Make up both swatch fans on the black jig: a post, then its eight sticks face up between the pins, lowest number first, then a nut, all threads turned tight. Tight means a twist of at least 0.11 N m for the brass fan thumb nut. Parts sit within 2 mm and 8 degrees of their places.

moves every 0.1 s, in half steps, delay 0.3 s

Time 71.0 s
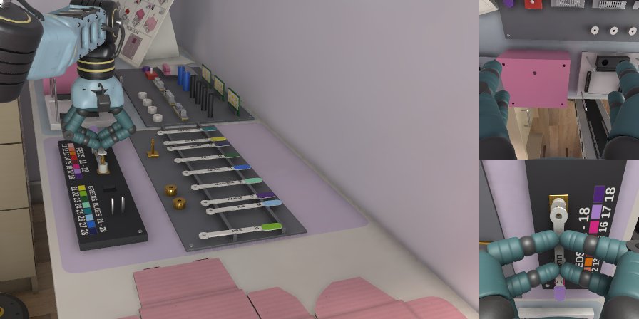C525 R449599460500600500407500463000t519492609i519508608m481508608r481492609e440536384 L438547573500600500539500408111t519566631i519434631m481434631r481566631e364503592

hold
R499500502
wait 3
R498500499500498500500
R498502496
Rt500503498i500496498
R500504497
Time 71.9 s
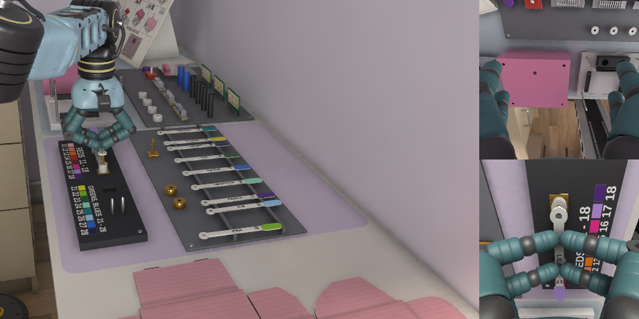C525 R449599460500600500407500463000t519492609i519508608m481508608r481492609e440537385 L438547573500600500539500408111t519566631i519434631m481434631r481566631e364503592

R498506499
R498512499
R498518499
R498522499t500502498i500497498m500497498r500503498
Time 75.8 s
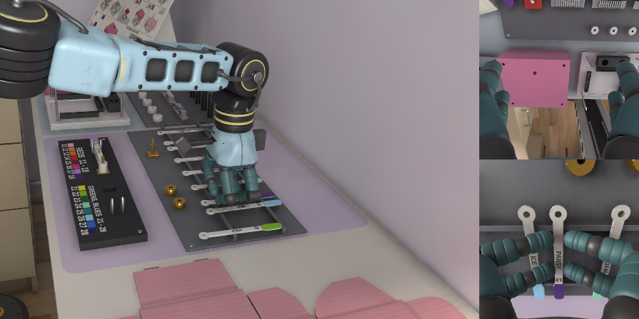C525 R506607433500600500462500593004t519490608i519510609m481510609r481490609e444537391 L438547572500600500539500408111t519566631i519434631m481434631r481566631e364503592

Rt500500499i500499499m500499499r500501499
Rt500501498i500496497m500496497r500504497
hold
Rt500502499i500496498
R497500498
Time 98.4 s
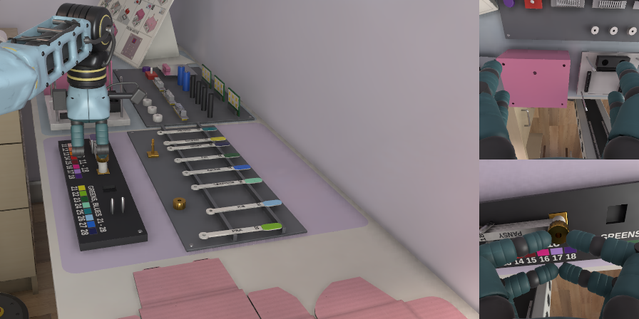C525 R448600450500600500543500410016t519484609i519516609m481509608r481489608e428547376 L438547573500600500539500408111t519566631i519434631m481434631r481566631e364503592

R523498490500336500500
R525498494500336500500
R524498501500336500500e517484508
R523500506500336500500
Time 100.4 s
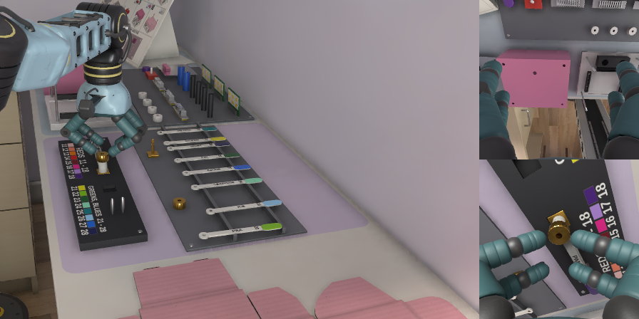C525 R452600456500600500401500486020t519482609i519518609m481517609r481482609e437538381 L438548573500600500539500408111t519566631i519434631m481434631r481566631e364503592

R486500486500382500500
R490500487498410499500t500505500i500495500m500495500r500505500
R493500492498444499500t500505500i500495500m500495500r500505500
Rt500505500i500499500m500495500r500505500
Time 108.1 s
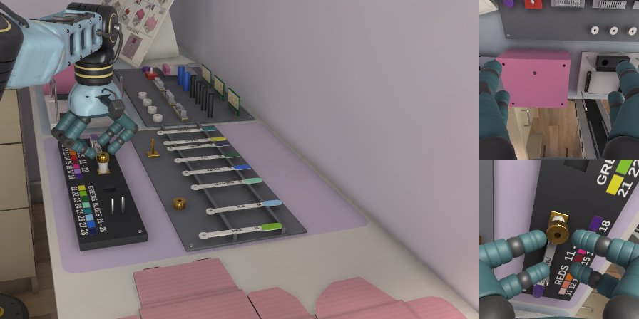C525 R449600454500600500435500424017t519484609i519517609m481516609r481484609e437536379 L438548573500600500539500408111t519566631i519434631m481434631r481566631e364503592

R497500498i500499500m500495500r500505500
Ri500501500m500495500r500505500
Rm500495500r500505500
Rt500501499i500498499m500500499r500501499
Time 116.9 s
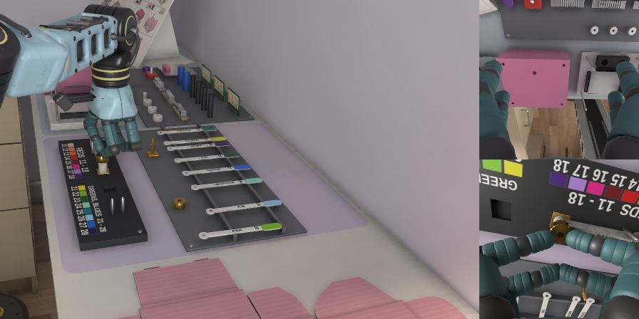C525 R457600453500600501462500593009t519489609i519514609m481505607r481496607e435541380 L438547572500600500539500408111t519566631i519434631m481434631r481566631e364503592

R485502478500662500500
R478502483500662500500
R472502490500660500500
R468502498498654499500i500480480
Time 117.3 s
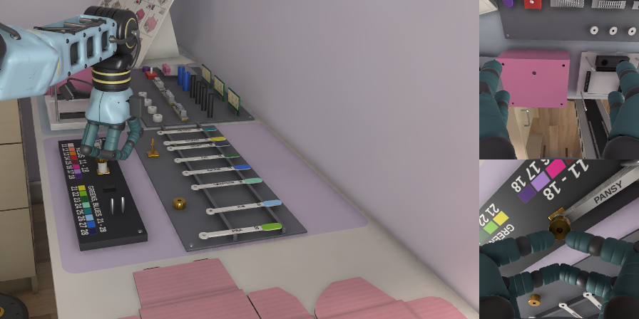C525 R458600448500600500547500588008t519489609i519512608m481505607r481496607e432540376 L438547572499600500539500408111t519566631i519434631m481434631r481566631e364503592

R468500508498642499500t500515487i500482483
R473500515498616499500
R480500515500588500500t500510494i500488491m500481482r500519481
R486500517500554500500
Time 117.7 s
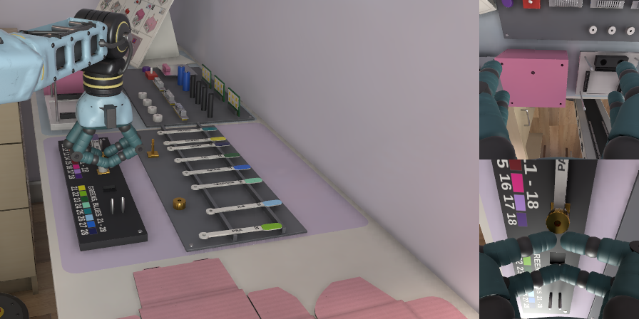C525 R454600445500600500597500525000t519495604i519504602m481505607r481496607e429540373 L438547571499600500538500408111t519566631i519434631m481434631r481566631e364503592

R490500515i500487491m500481481
Ri500486489r500520480
R496502515498502499500t500510493m500480480
hold
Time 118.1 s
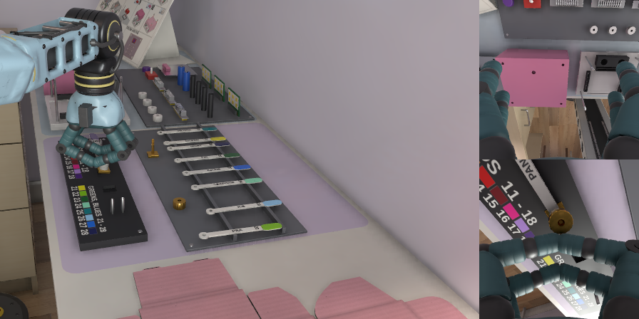C525 R452600445500600501599500486000t518496604i519505603m481505607r481496607e428541373 L437547572500600500539500408111t519566631i519434631m481434631r481566631e364503592

hold
Rt500509493i500487490m500481482r500519481
R496500499497508500500t500510492i500486489m500481481r500520480
R488500499500542500500t500511491i500485488m500480480r500521479
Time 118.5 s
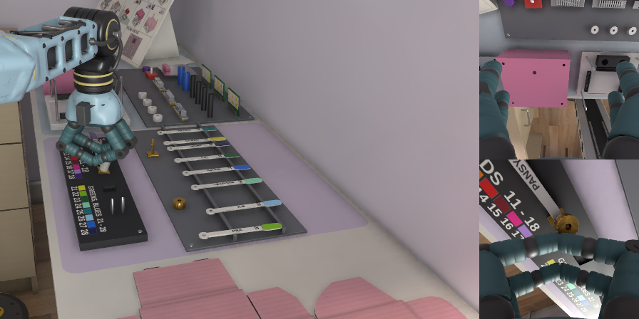C525 R452600447500600501599500485000t519496606i519505604m481505607r481496608e429542374 L437548573499600500539500408111t519566631i519434631m481434631r481566631e364503592

R485500503500580500500m500480479e500506503
R482502506500608500500i500485487r500521478
R484502508500612500500t500511490m500479479
R488502506500584500500
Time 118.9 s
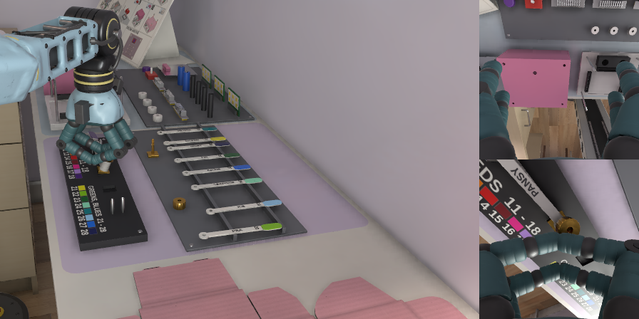C525 R451600447500600500592500461000t519495606i519505604m481505608r481496608e429542374 L437547573500600500539500408111t519566631i519434631m481434631r481566631e364503592

hold
Rm500479478
hold
hold
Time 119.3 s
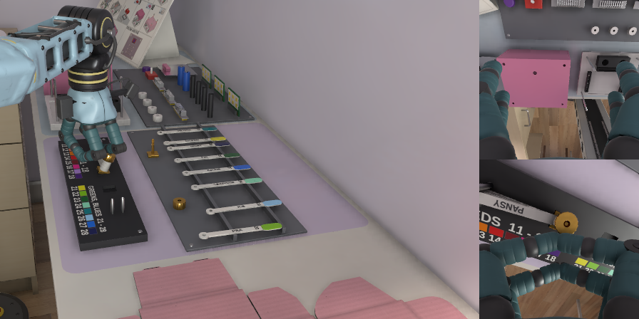C525 R449600449501600500567500426000t519495606i519504604m481505608r481496608e428544375 L437547573500600500539500408111t519566631i519434631m481434631r481566631e364503592

hold
R496502505500548500500
R491502511500588500500
R494502511500588500500
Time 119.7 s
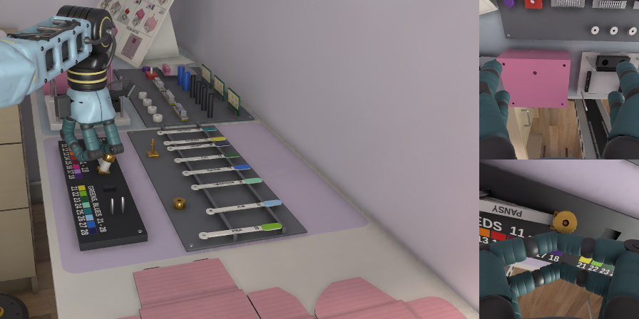C525 R449600449501600500566500425000t519495606i519504604m481505608r481496608e428544375 L437547573500600500539500408111t519566631i519434631m481434631r481566631e364503592

R495502506500558500500
hold
hold
hold
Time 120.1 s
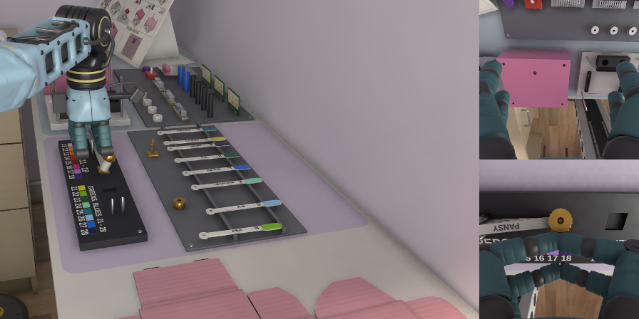C525 R448600450501600500532500405000t519495606i519505604m481505608r481496608e428547376 L438548573500600500539500408111t519566631i519434631m481434631r481566631e364503592

hold
R499498504500528500500
R498498509502556501500
R499498517503578500500t500509492i500488490m500482482r500517482e474566533
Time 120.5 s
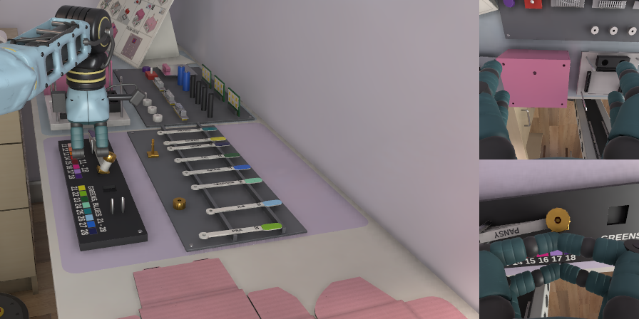C525 R448600450501600500528500404000t519495606i519505604m481505608r481496608e428547376 L438547572500600500539500408111t519566631i519434631m481434631r481566631e364503592

R499500512500572500500t500506495i500493494m500486487r500514487e452592541
R498500506500550500500t500502497i500497497m500490491r500509491e453582537
R497502498t500499500i500501500m500495495r500505495
Rt500496502i500506503m500500499r500500499
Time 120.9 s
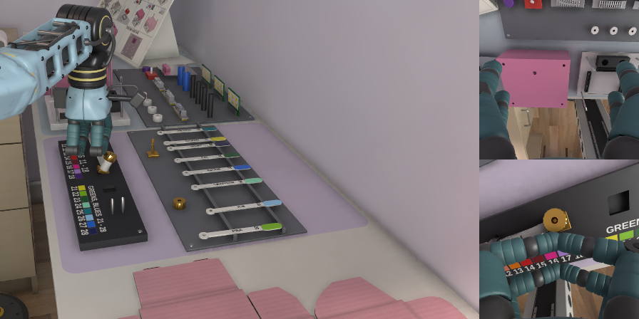C525 R448600452500600501496501400000t519495606i519505604m481505608r481496608e425555380 L438548573500600500539500408111t519566631i519434631m481434631r481566631e364503592

Ri500506503m500501499r500499499
hold
Rt500502498i500497498m500495495r500505495
R498500499500498500500t500507495i500489493m500489490r500511490
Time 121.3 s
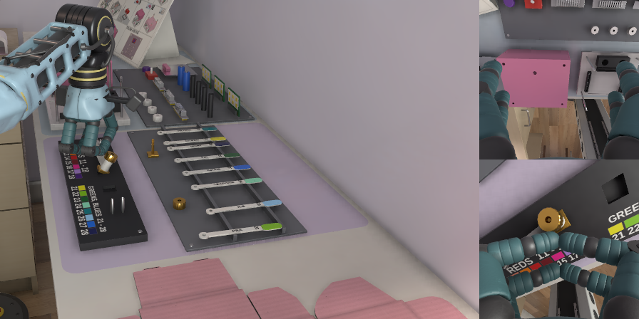C525 R448600452500600500485500401001t519492607i519509606m481507608r481494609e421560382 L437547573500600500539500408111t519566631i519434631m481434631r481566631e364503592

R497500498500486500500t500504497i500492495m500494493r500506493
R498498493500468500500t500494501i500503501m500505499r500494499
R497498490500440500500t500487503i500512504m500515502r500484502
R501498486500412500500t500487503i500513504m500517503r500483503
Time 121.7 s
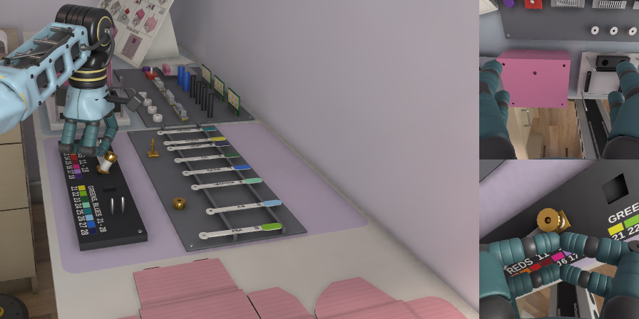C525 R448600452500600500486500401000t519495605i519506604m481506606r481495606e421560382 L438548573500600500539500408111t519566631i519434631m481434631r481566631e364503592

R505498481500386500500m500512503r500488503
R507500478500366500500t500497501i500505502m500505502r500495501
R510500477500356500500m500500501r500499501
R515500481500350500500r500501500
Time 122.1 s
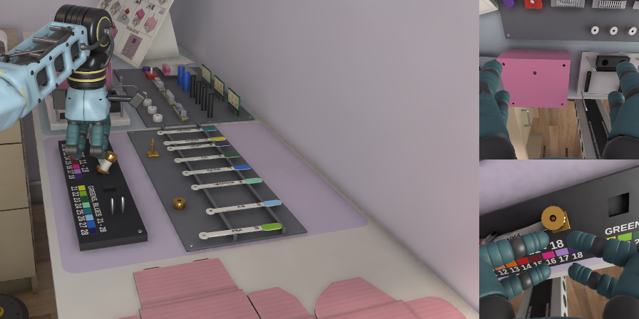C525 R448600450500600500527500404020t519481608i519517608m481520608r481480608e422556379 L438547573500600500539500408111t519566631i519434631m481434631r481566631e364503592

R517498485500350500500m500498500
R520498491500348500500i500499500
R522498495498348499500t500501500r500501500
R523498500500348500500m500499500r500501500
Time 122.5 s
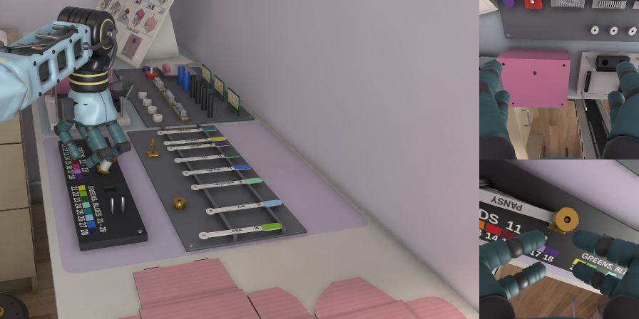C525 R450600447500600500587500451022t519481609i519519609m481521609r481479609e425550375 L438547572500600500539500408111t519566631i519434631m481434631r481566631e364503592

R519500508500354500500r500501500
R516498518500362500500t500503500i500495499m500497500r500503500
R509498525500384500500t500505500i500495500m500495500r500505500
R499498527498408499500i500495500
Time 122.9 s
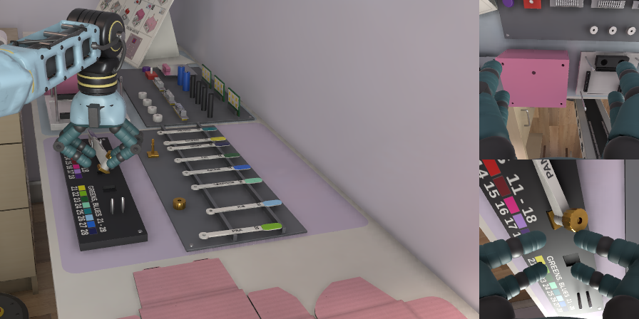C525 R455600445500600500593500537022t519482609i519520609m481519609r481481609e427546374 L438547571499600500538501408111t519566631i519434631m481434631r481566631e364503592

R488498528498438499500t500505500i500496500m500495500r500505500
R483498525498464499500t500505500i500498503m500495500r500505500
Rt500505500i500498503m500495500r500505500
Rt500505500m500495500r500505500
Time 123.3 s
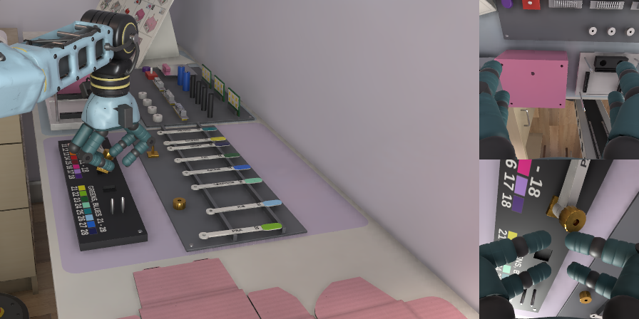C525 R457600447500600502568499573008t519487609i519511606m481515609r481485609e429545376 L438547572499600500539500408111t519566631i519434631m481434631r481566631e364503592

Rt500505500i500496500m500495500r500505500
Rt500504500i500496500m500495500r500505500
Ri500496500m500495500r500505500
Ri500499500m500499500r500501500
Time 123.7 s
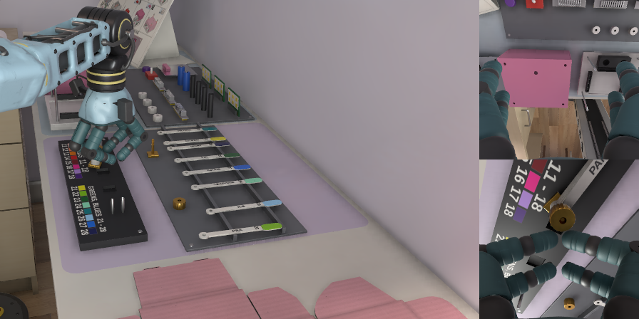C525 R456600449500600500563500578000t519494609i519509609m481508609r481492609e429546377 L438547572499600500539500408111t519566631i519434631m481434631r481566631e364503592

Rt500502498i500498498m500498498r500502498
Ri500497498
Rt500502499i500497498m500497498r500503498
R497498500
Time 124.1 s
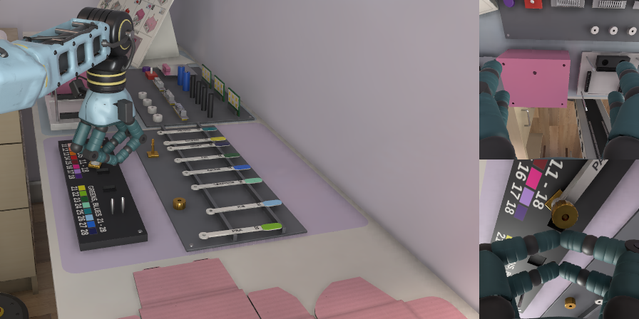C525 R456600449500600500563500578000t519495609i519508609m481507609r481493609e429546377 L437547573500600500539500408111t519566631i519434631m481434631r481566631e364503592

Rt500502499
hold
hold
hold
R498500499i500498499m500498499r500502499
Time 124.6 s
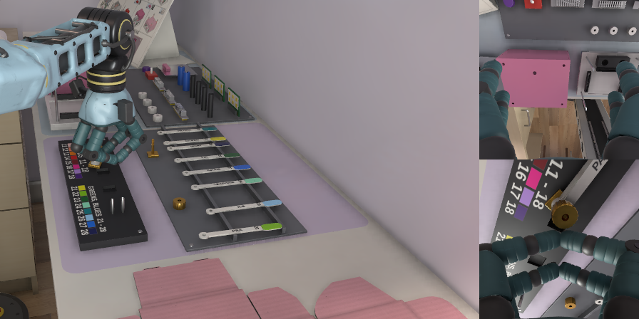C525 R456600449500600500563500578000t519495609i519508609m481506609r481494609e429546377 L438547573500600500539500408111t519566631i519434631m481434631r481566631e364503592

Rt500501499
hold
R498500499500502500500
Ri500499499
R498498499500504500500
R498498499500506500500
R497498498500508500500
R497500498500510500500m500499498
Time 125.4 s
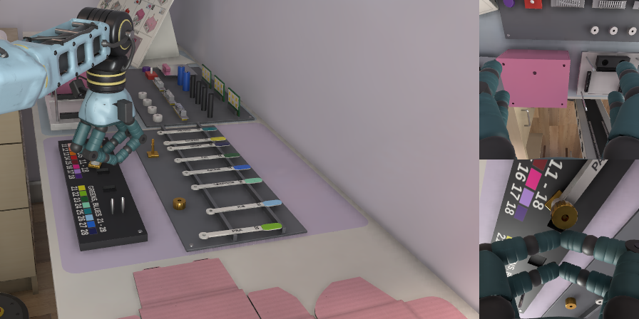C525 R456600449500600500563500577000t519495609i519508609m481506609r481493609e429546377 L438547573500600500539500408111t519566631i519434631m481434631r481566631e364503592

R497500498500514500500r500501498
R497500498500516500500
R497500498500520500500
R494500498500522500500
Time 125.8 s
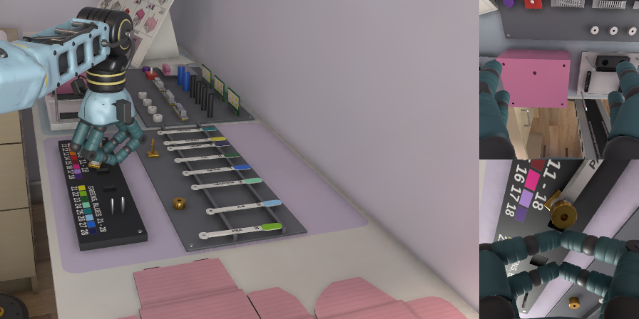C525 R456600448500600500568500573000t519495609i519508609m481507608r481493609e429546376 L438547573500600500539500408111t519566631i519434631m481434631r481566631e364503592

R494498498500526500500
R494498498500528500500
R495498496500522500500t500501499
Rr500502499
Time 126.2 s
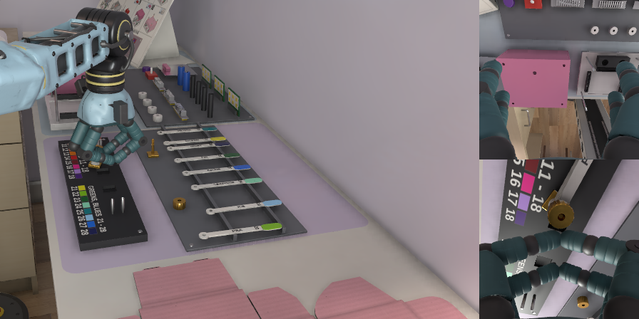C525 R455600448500600500575500566000t519495609i519508609m481507608r481493608e429546376 L438547573500600500539500408111t519566631i519434631m481434631r481566631e364503592

Rm500498499
hold
hold
R492500497500548500500
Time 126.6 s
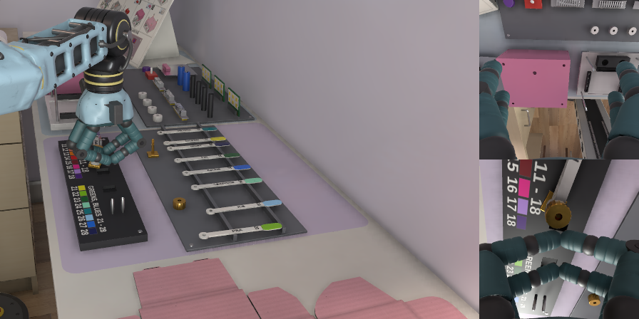C525 R455600448500600500581500558000t519495609i519508609m481507608r481493608e428546376 L438547573500600500539500408111t519566631i519434631m481434631r481566631e364503592

R487500494500586500500e494502495
R485500496500584500500
R490500497500554500500
hold
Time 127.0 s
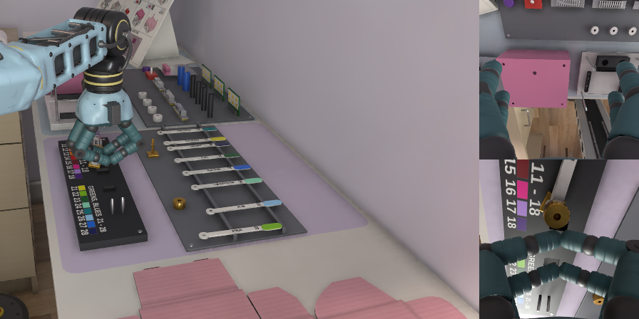C525 R454600447500600500591500542000t519495609i519508609m481506608r481493608e428546376 L438548573500600500539500408111t519566631i519434631m481434631r481566631e364503592

hold
hold
hold
hold
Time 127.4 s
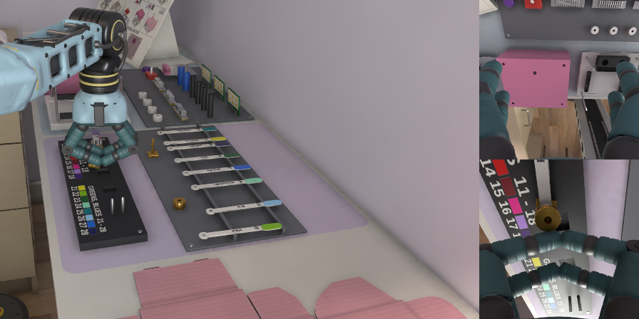C525 R453600447500600500598500520000t519495609i519508609m481506608r481493608e427546375 L438547573500600500539500408111t519566631i519434631m481434631r481566631e364503592

R490498497501548498500
R483498499501590498500
R483498499500588500500
R489500501500558500500
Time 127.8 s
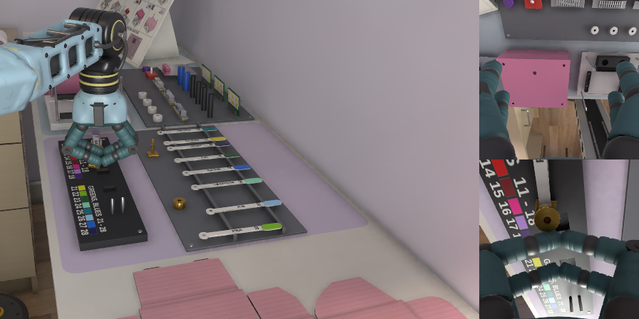C525 R453600447500600500599500516000t519495609i519508609m481506608r481493608e427546375 L438547573500600500539500408111t519566631i519434631m481434631r481566631e364503592

hold
hold
hold
hold
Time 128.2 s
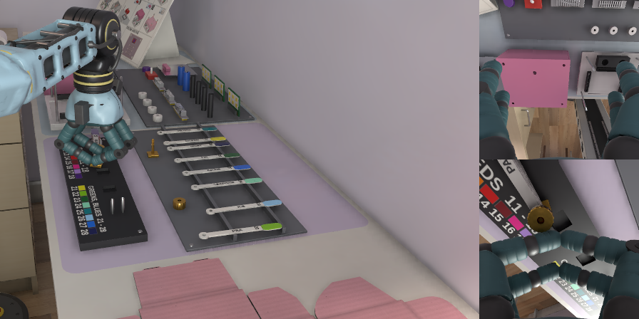C525 R451600447500600500597500477000t519495609i519508609m481506608r481493608e426548375 L438547572500600500539500408111t519566631i519434631m481434631r481566631e364503592

R492500501500548500500
R485500506500588500500
R485498506500588500500
hold
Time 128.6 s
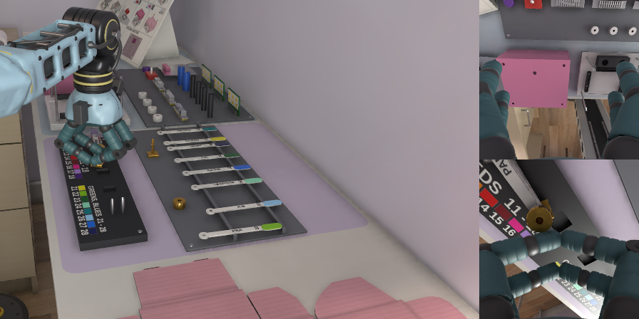C525 R451600447500600500594500466000t519495609i519508609m481506608r481493608e426548375 L438547572500600500539500408111t519566631i519434631m481434631r481566631e364503592

R494498501500526500500
hold
R498500499
hold
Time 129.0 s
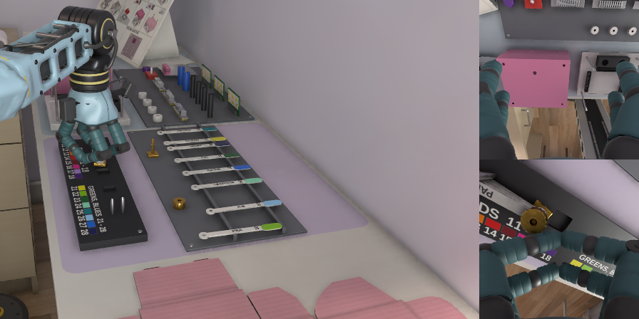C525 R449600448500600500579500439000t519495609i519508609m481506608r481493608e424551376 L438547573500600500539500408111t519566631i519434631m481434631r481566631e364503592

R497500500500508500500
R493500505500548500500
R489500511500588500500
R490500510500584500500
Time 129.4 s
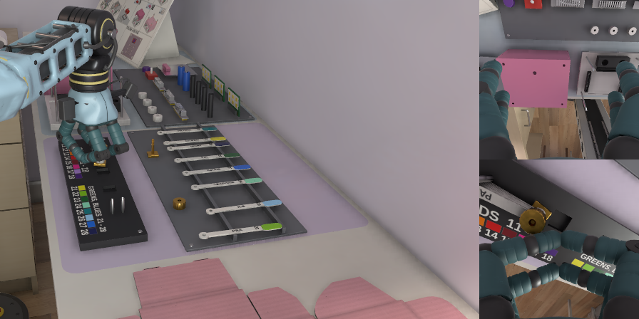C525 R449600448500600500578500437000t519495609i519508609m481506608r481493608e424551376 L438547573500600500539500408111t519566631i519434631m481434631r481566631e364503592

hold
Rm500499499
hold
hold
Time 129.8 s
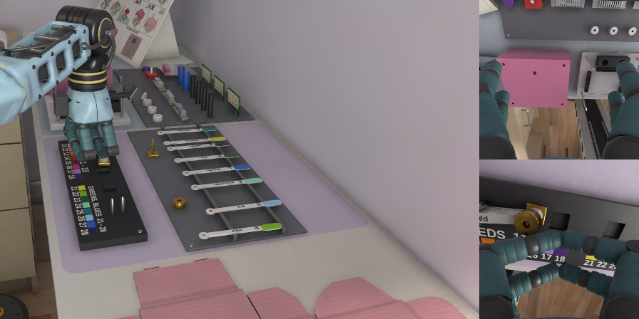C525 R448600449500600500548500412000t519495609i519508609m481506608r481493608e423554377 L438547573500600500539500408111t519566631i519434631m481434631r481566631e364503592

hold
R497496500
R498492499
R498486499
R498480499t500500499
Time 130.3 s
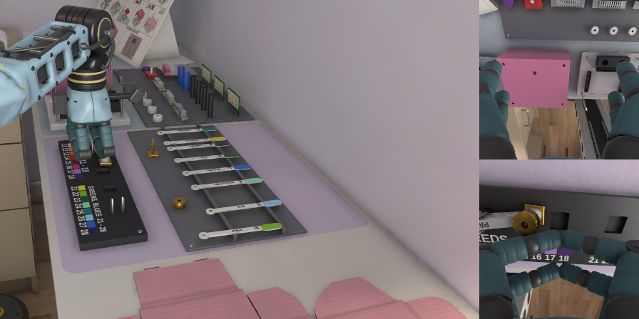C525 R448600449500600500545500411000t519495609i519508609m481507608r481493608e423555378 L438547573500600500539500408111t519566631i519434631m481434631r481566631e364503592

R496478505t500497500i500502499m500502500r500498500
R495480509500502500500t500491501i500507500m500508501r500492501
R497486520500504500500t500487501i500511501m500511501r500489501
R496492530500506500500i500509501m500510501r500490501
